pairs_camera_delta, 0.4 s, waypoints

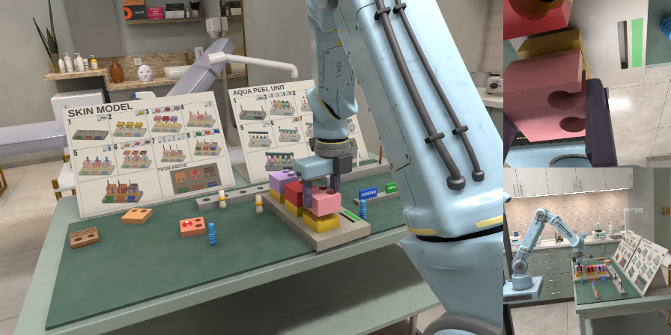R 166 55 729, 8 94 34, 91 -21 37, 53. Camera 409, -7 -94 -34

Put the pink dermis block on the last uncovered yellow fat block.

position x=+0 y=+4 z=+1 grip=-7
